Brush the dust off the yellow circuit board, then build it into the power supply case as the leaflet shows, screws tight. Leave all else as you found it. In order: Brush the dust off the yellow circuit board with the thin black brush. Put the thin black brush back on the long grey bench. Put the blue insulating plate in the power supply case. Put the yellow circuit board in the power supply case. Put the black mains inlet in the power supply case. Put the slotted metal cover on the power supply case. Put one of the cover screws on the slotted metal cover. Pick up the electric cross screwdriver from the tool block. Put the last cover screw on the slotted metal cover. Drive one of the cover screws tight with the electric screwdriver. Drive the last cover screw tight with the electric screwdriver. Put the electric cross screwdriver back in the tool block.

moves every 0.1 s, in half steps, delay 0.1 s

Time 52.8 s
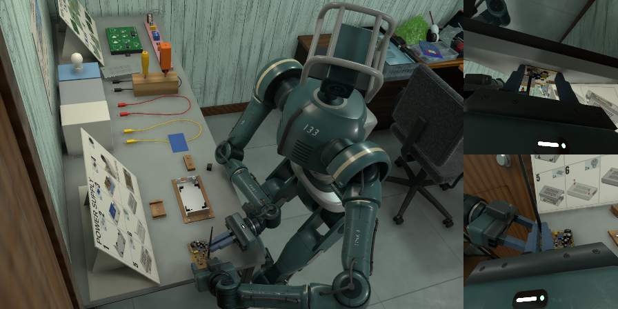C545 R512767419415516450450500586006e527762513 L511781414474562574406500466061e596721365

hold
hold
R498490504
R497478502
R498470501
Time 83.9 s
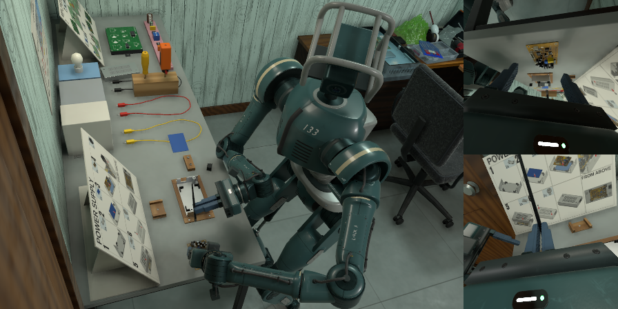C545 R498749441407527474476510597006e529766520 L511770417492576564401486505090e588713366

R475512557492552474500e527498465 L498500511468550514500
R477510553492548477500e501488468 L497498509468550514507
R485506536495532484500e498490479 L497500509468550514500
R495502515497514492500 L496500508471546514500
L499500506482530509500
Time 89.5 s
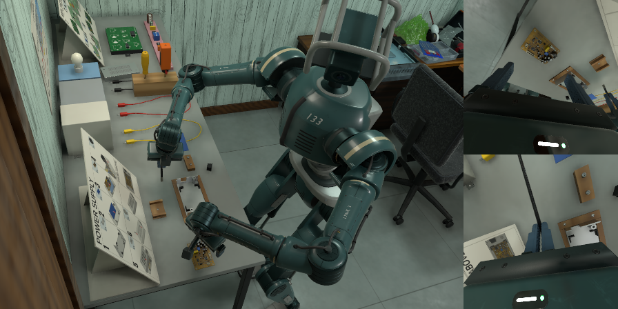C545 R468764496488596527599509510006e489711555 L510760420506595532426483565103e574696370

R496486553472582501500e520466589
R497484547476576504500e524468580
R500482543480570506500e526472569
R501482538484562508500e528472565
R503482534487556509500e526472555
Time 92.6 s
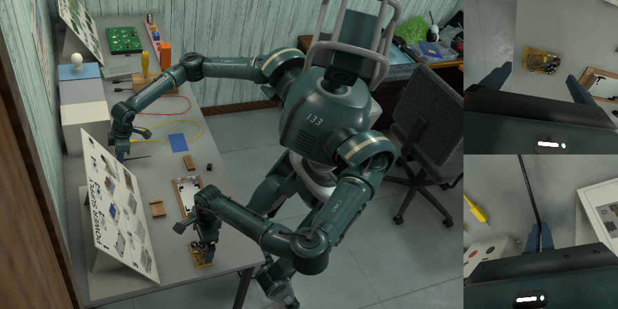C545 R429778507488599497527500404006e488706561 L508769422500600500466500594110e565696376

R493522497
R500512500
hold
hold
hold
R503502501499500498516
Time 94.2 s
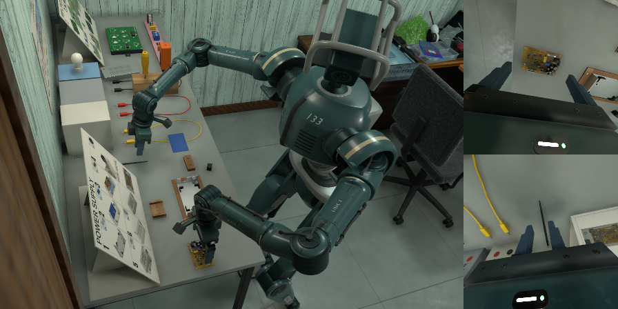C545 R447767514486599496534501406035e494701578 L508769422500600500466500594110e565696376

R548500533508444495521
R544502531508442495500
R541504530508442495519
R541504530508440495500e516486525
R541502530508440495519
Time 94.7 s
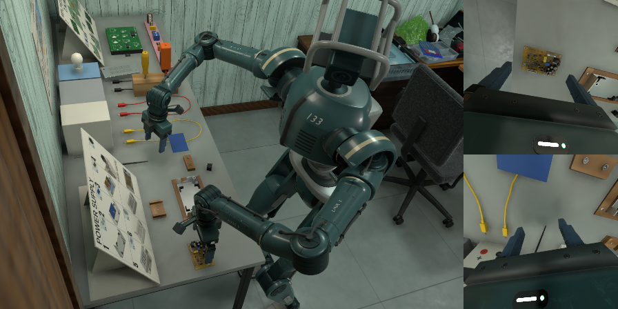C545 R460767522492600498575505434073e500699588 L508769422500600500466500594110e565696376

R539500530508442495500
R540504531508442495500
R541504533508442495500
R541502533508442495500
R540502531508442495500
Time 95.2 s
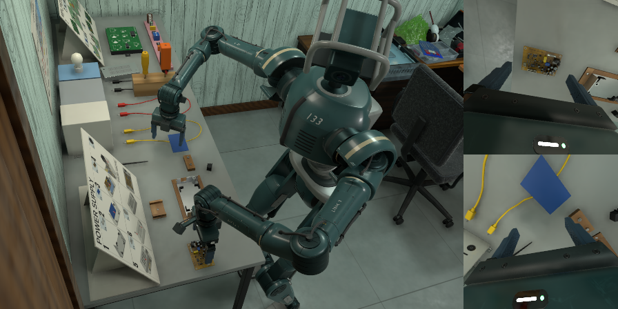C545 R471768530496600503598505482092e505696594 L508769422500600500466500594110e565696376

R539502530508442495500
R533502524507452496500
R525500520505462497500
R514500510503478498500
hold
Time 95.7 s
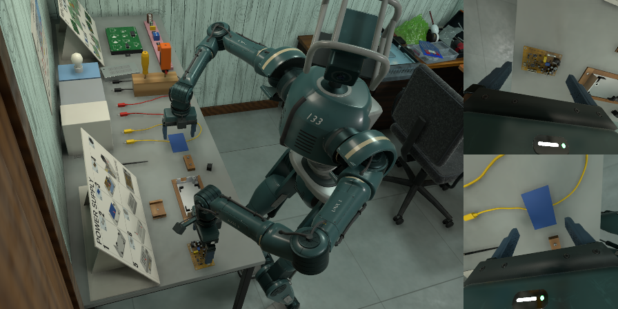C545 R480768537497600508596501529092e510695600 L508769422500600500466500594110e565696376

R500500500
hold
hold
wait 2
R498518501499500498489 L500522500
R498538504496500498482 L500544500498500501496
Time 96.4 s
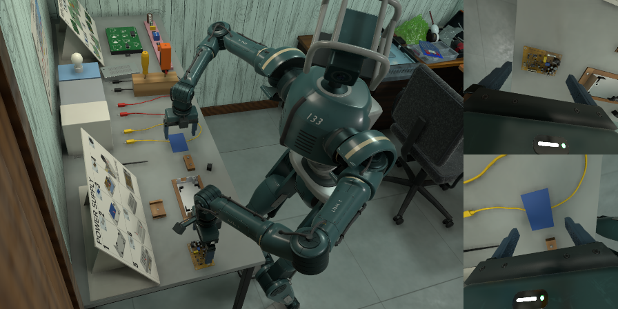C545 R480768538497600509595500532092e511695600 L508770422500600500466500594110e565696376

R498550504 L500558500
R497550502497500502500 L501558502500500500500e492522510
R498546501 L501546502
R500536500 L501528502
R500520500 L500512500
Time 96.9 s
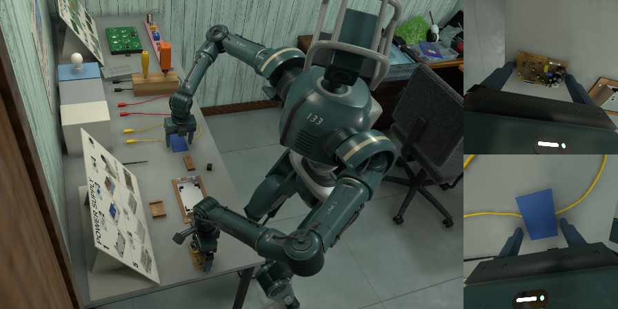C545 R480781538497600506595501532074e510698599 L508783422500600500466500594106e564701378

R500506500
hold
hold
R500502500499500498478 L499502498
L499500498499500498491
hold
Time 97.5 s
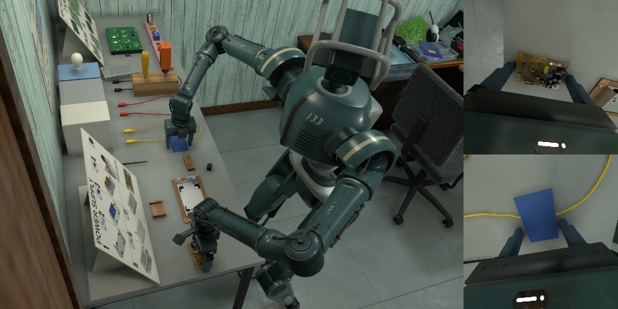C545 R479782538497600505595501532069e509699598 L508783422500600500466500594106e564702378

R503500501502500499500 L498502497
hold
L501502497
hold
L501502497498498501487
hold
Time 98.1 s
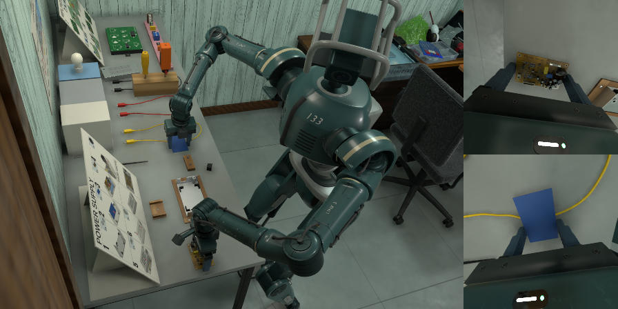C545 R480782538498600506595500532061e509699598 L508783422500600500466500594097e564702378

hold
R500502500
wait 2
R500480500
R501460497
R505442478
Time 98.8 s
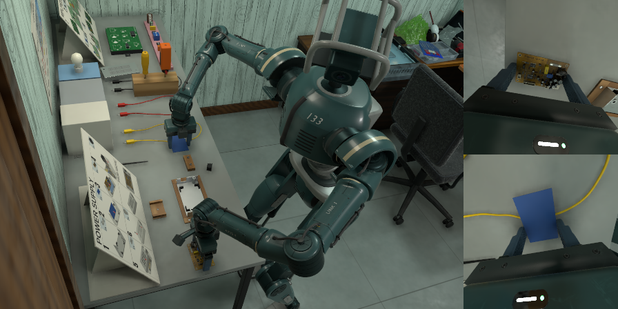C545 R480781538498600506595500532061e510698599 L508783422500600500465500594093e564702378

R512438456
R518456429e463498465
R524482410497500499500e449506445
R528496400496500498500
R528500400496500498500
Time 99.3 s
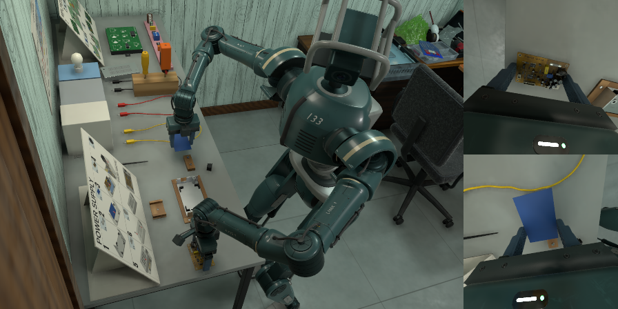C545 R483769525498600505595501532061e503697592 L508783422500600500465500594093e564702378

R528500400
R528500400497500499500
R527498399e460514414
R528498400496500498500e467512409
R526496401e473512408
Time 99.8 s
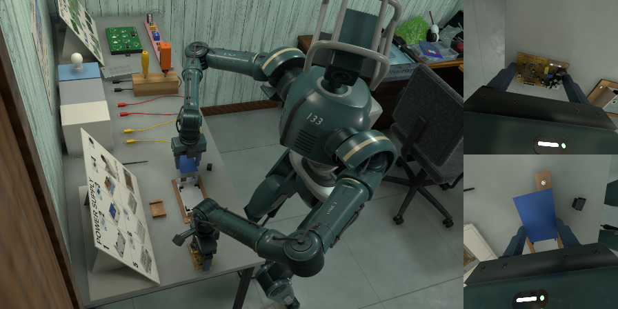C545 R491769498499600503595500532061e491703571 L508783422500600500465500594093e564702378

R526500401496498498500e480514408
R525516407
R520534422496500501500
R514546455
R503544483
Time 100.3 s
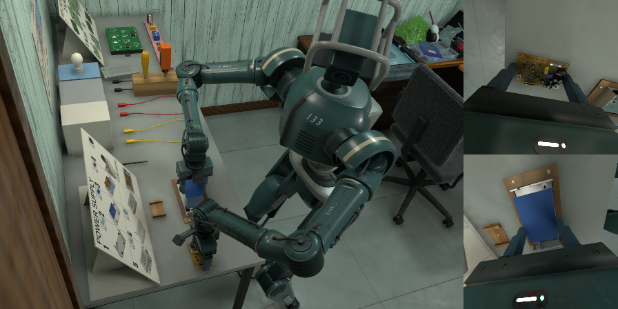C545 R498772474500600501595499532061e487707547 L508783422500600500465500594093e564702378

R500530500
hold
hold
R500500500
hold
hold
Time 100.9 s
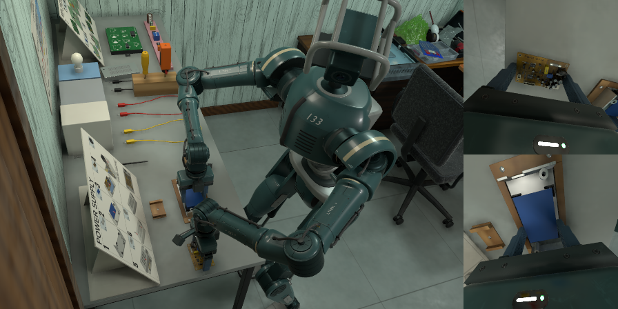C545 R498778472500600500595500532061e487711545 L508783422500600500465500594093e564702378

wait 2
R501504497
R502506499
R503508501501498497500
R501508502
R500508500
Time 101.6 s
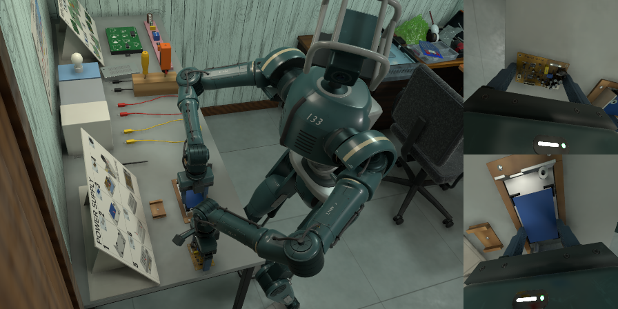C545 R498779472501600500594499533061e487711545 L508783422500600500465500594093e564702378

R499508498
R499508498
R500508500
R500510500
hold
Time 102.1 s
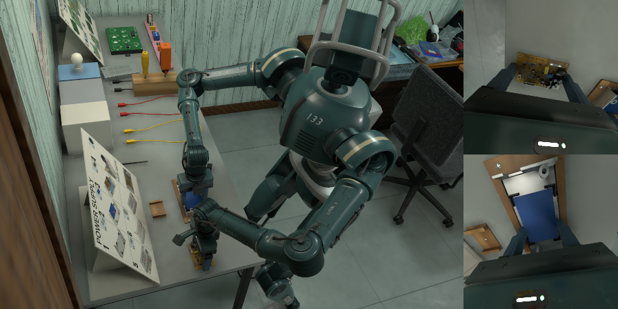C545 R498781471501600500594500533061e488712544 L508783422500600500465500594093e564702378

R500500500 L500500500500500500500
hold
hold
hold
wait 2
R501502502500500500510
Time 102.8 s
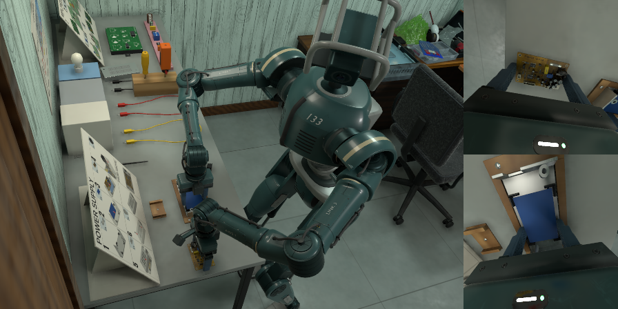C545 R498781471501600500594499533061e488712544 L508783422500600500465500594093e564702378

R501502502500500500507
hold
hold
R498496501
R498478501
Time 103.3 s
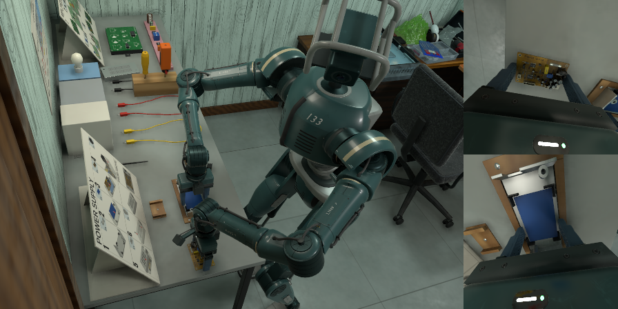C545 R499781471501600500594499533068e488712545 L508783422500600500465500594093e564702378

R499456503
R504438514500504500500
R510438534500510500500
R518460564500520500500
R525488589500526500496
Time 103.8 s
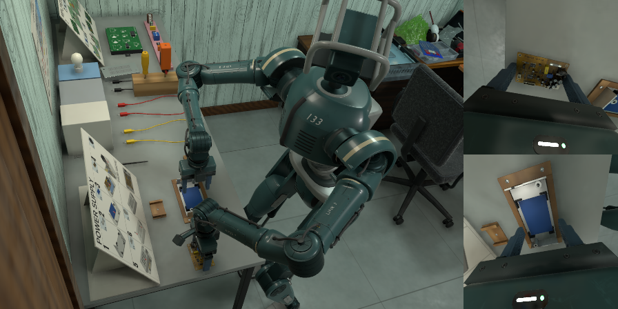C545 R500768476501600499596499528068e487707549 L508783422500600500465500594093e564702378

R529500598502528499500
R530504597502528499496
R530504597500528500500
R528504594501528502496
R523502578503524501500
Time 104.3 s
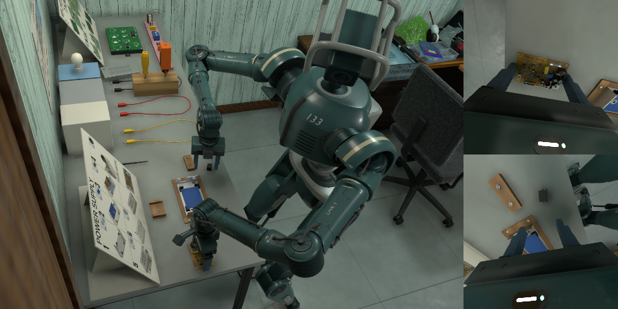C545 R507768502500600499600500503056e493706574 L508783422500600500465500594093e564702378

R516502557502516499500
R507502529500508500500
hold
hold
R500500500502500499496
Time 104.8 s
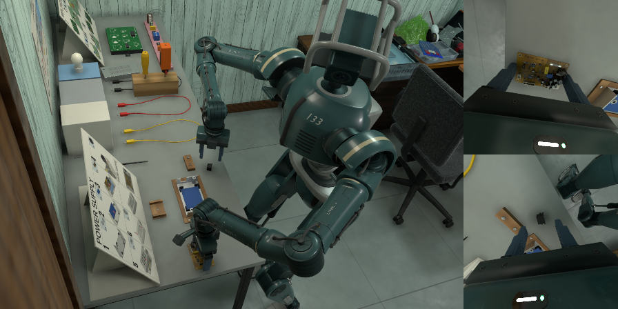C545 R510769512500600499600500492056e500704586 L508783422500600500465500594093e564702378

hold
hold
R499500498500500500496
hold
R500500500
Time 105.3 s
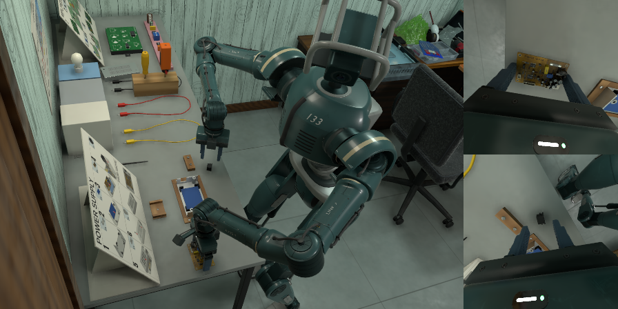C545 R510769512500600500600500492048e499704586 L508783422500600500465500594093e564702378

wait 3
R500522500500500500491e498502497
R500544500500500500482
R502556499
R502556499
R502542499
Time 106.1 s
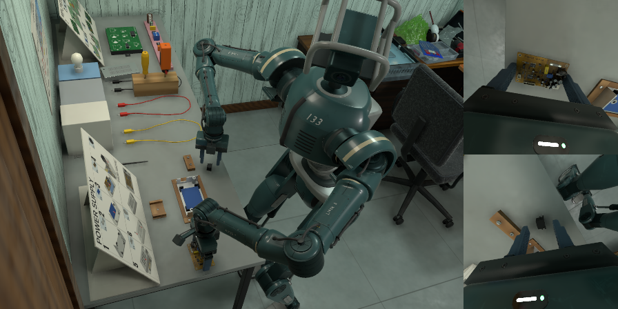C545 R510776512500600500600500492046e499706585 L508783422500600500465500594093e564702378

R499526498
R500512500
hold
hold
R500498500500500500491
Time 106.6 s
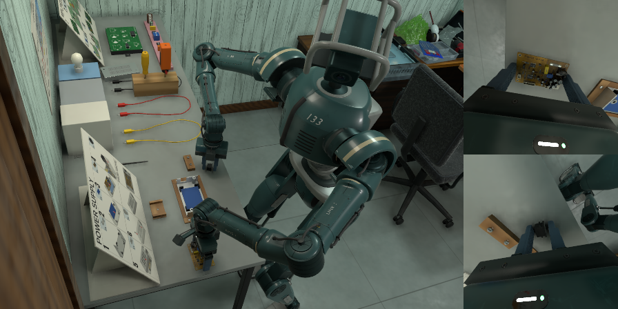C545 R510782512500600500600500492030e500709584 L508783422500600500465500594093e564702378

R500494500500500500479
hold
hold
hold
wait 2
L500482500
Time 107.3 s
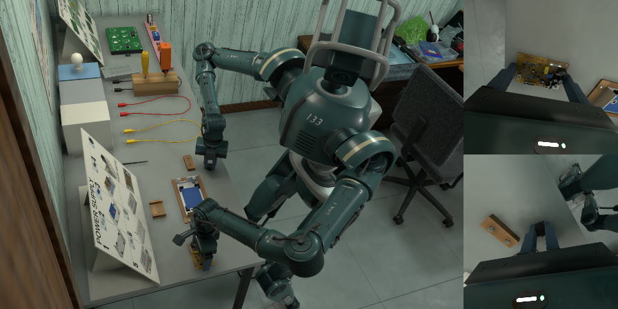C545 R510782512500600500600500492017e499709584 L508783422500600500465500594093e564702378

L499460503
L495440518
L492434539
L486452566
L484478589e445494548
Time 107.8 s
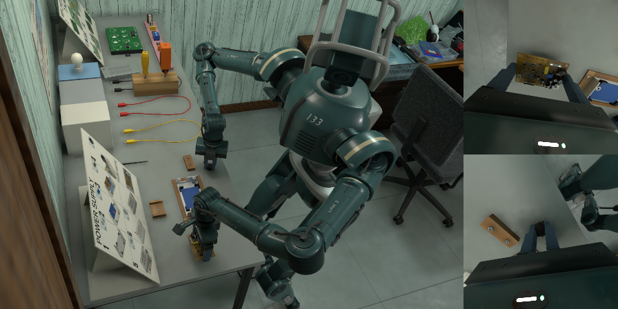C545 R510782512500600500600500492017e499709584 L507772425500600500465500594093e563698378

L481494599e439496560
L479498600500502500500
L478498598
L480498597
L480500597
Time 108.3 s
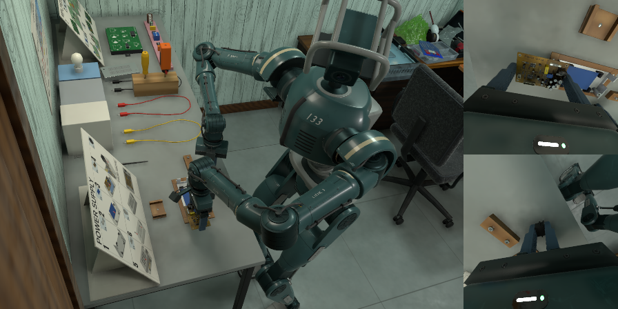C545 R510782512500600500600500492017e499709584 L502769450500600499466501594093e548698393

L481504599501502502500
L482518589e466512575
L485532572
L491542542
L497544514
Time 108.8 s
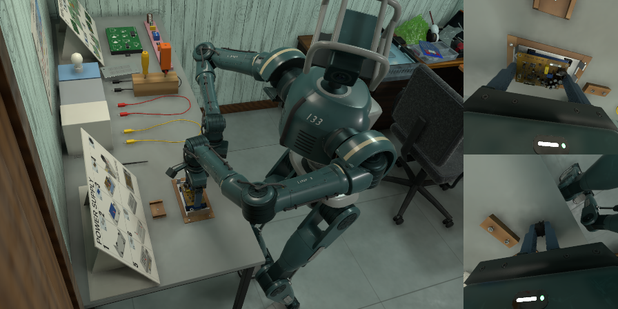C545 R510782512500600500600500492017e499709584 L498773474500600500467500594093e538701413

L499528498
L500510500
hold
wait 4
L502500499
L503504501
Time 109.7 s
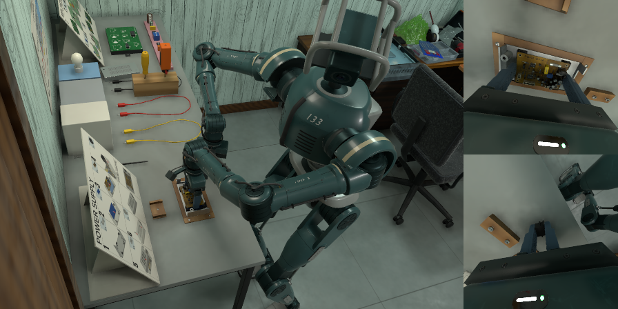C545 R510782512500600500600500492017e499709584 L497779476500600500467500594093e538705415

L504506502
L502508503499502498500
L502508503499502496500
L501508502
L500510500500500500500
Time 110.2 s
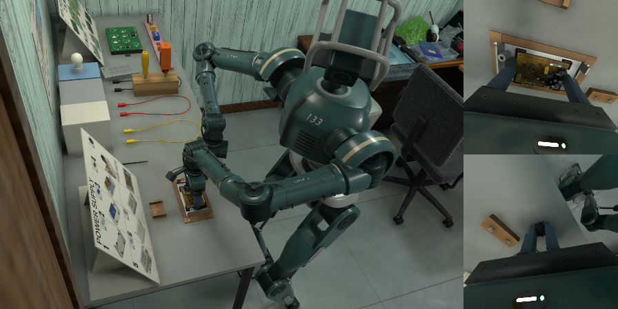C545 R510782512500600500600500492017e499709584 L498780477502600500468501595093e538706416

L500512500
L500510500
hold
R500500500
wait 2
L501502497499500498510
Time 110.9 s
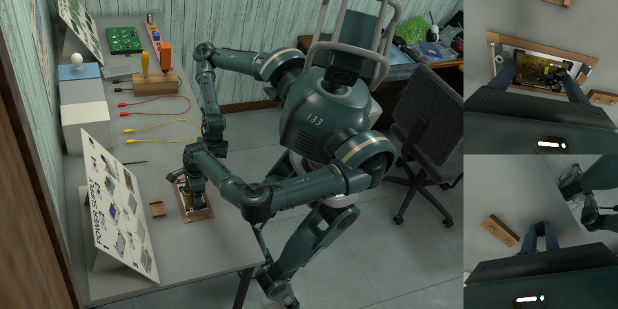C545 R510782512500600500600500492017e499709584 L498782477500600500468500595093e539707416

R500496500 L501496497499500498507
R500478500 L500480500
R500460500500498500500 L502458499
R496450498500492500500 L509438485e499458477
R492452496503482501500 L516430466e510456453
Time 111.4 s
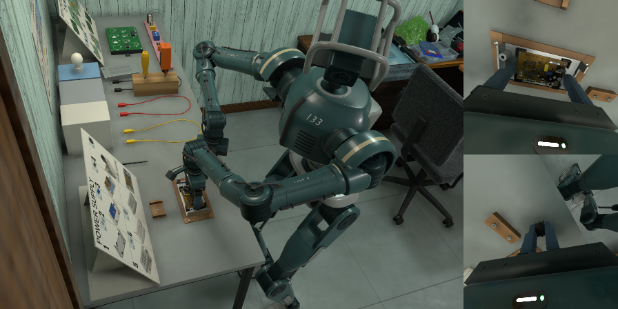C545 R510777512500600500600500492017e499707585 L498778476501600500468501595100e538705415

R485462488504468502500 L527448439e523466432
R481476482503454505500 L537474418e535480419
R479486478503446505500 L541488409e547484412
R479492478504442507500 L541490406e554488414
R476496478504440507500 L543490405e560488417
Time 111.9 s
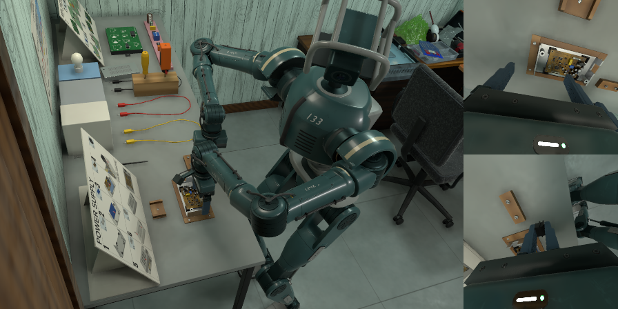C545 R507768508497600502597503525017e496703581 L506767460501600500468500595100e545697397

R476498478504440507500 L544492407e563486425
R476500478503440505500 L544492407
R476500478503440505500 L541490406
R476498478504440507500 L541490406
R476496478504442507500e488486479 L544492407
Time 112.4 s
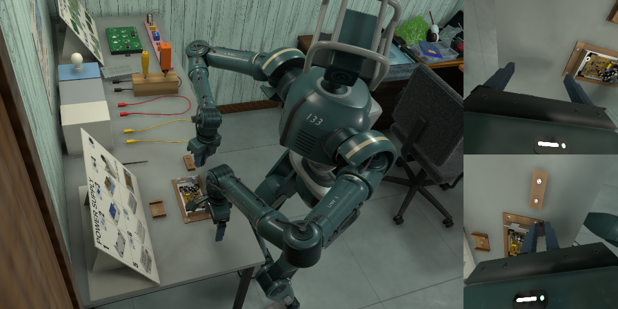C545 R500768503490599502569505572017e492702574 L517764434501600500468501595100e563694377

R476498478504442507500 L544492407
R476500478503440505500 L541492406
R477498477503440505500 L541492406e585484466
R477498477503440505500 L542492408
R477498477504440507500 L537492418
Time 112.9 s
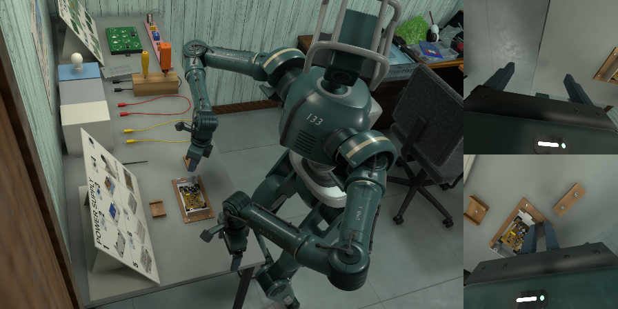C545 R494767496484599499521505598017e490699570 L528762409501600499468501595100e586691365

R476500478504442507500 L530492433
R480504480503450505500 L517496460
R485512484502460503500
R491522489501474502500
R497528495501488502500 L500500500
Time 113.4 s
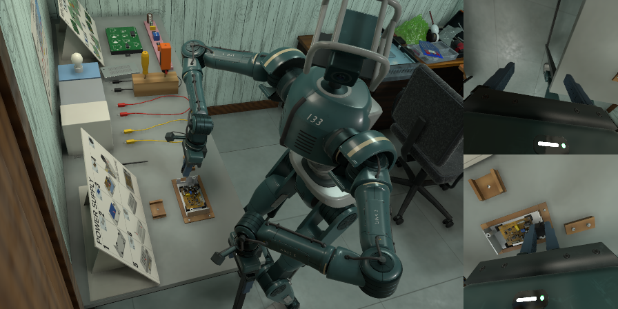C545 R488768491481598494474501596017e489698567 L534760395501600499468501595100e599690361

R499520498
R502508499498498501500
hold
hold
hold
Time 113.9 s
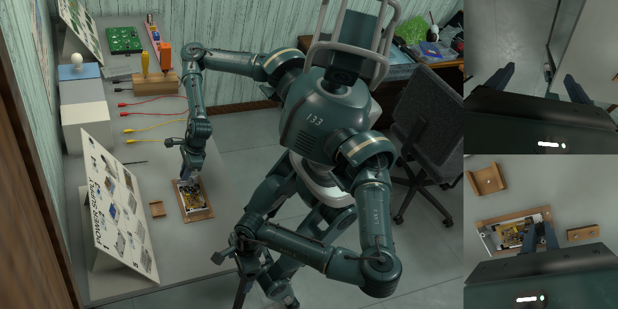C545 R488772490480598492468501595017e489700566 L534760395501600499468501595100e599690362

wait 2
R498502501
R498506501502500499500
R498508501
R498510501
R500510500
R504506502
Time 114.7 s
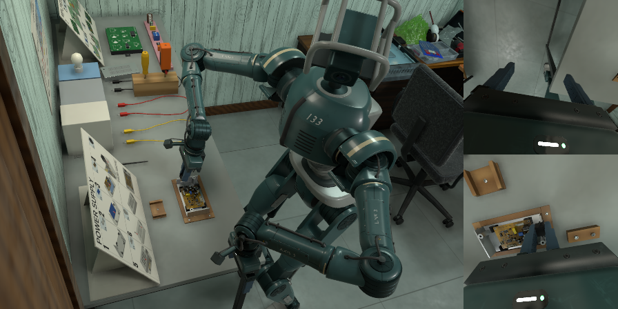C545 R488774490481598493468500595017e489700566 L534760395501600499468501595100e599690362

R506502501501500494500e499496498
R503500501503500486500e497490492
R499504498506500480500
R499508498507500478500
R499508498507500481500
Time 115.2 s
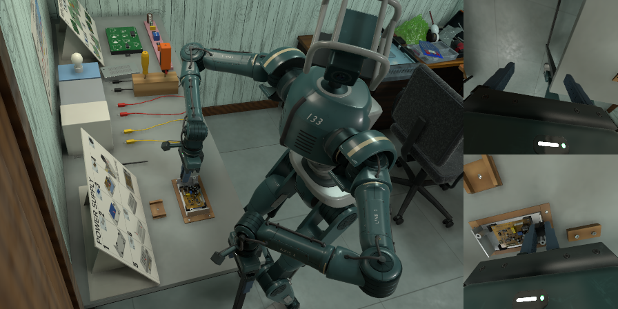C545 R488775491489599496468501595017e488700565 L534760395501600499468501595100e599690362

R499508498506500487500
R499510498503500491500
R500510500
R500510500
R500512500
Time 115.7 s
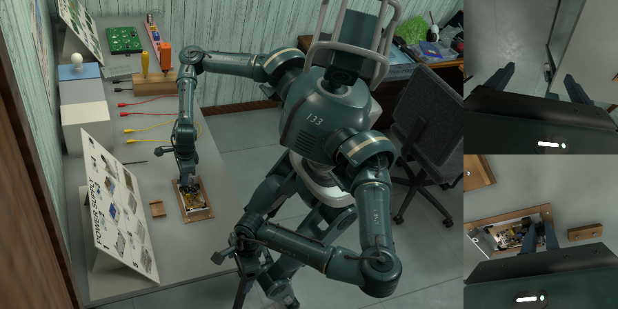C545 R488777490501600500468501595017e488701562 L534760395501600499468501595100e599690362

R500510500
hold
hold
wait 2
R500502500500500500510
R500502500500500500507
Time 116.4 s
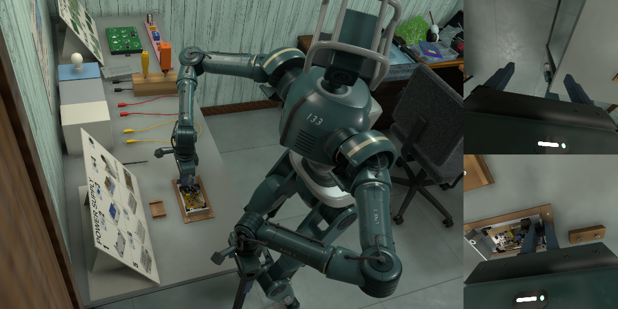C545 R488779490500600499468501595017e488702562 L534760395501600499468501595100e599690362

R500502500
hold
R500500500
R500482500
R500458500
R499428498
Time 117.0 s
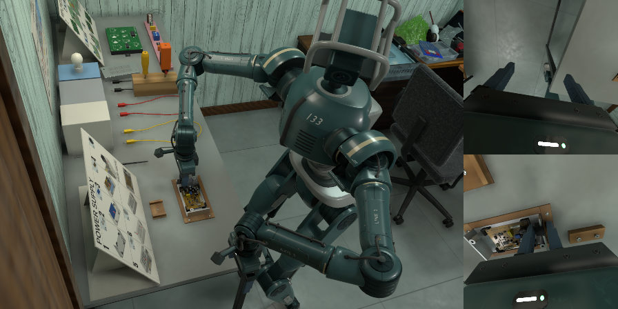C545 R488778490501600500468501595024e488701562 L534760395501600499468501595100e599690362

R498410501500502500500
R493426512500510500500
R489456527502522499507
R478478543502536499500
R470484556500550500514
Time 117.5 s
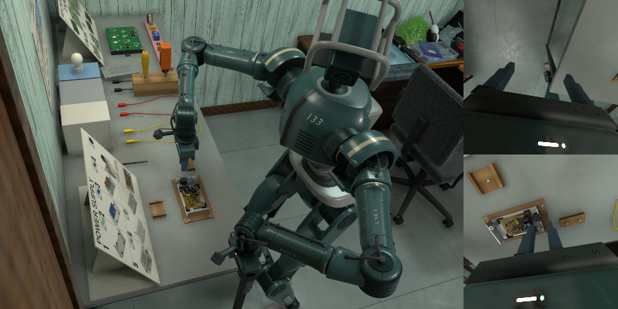C545 R487760493500600499475501597025e489694567 L534760395501600499468501595100e599690362

R466486565501558502500e525488556
R466484568503560501507e526486555
R466484568502560499500e530488557
R466484568500560500507
R466484568500560500500
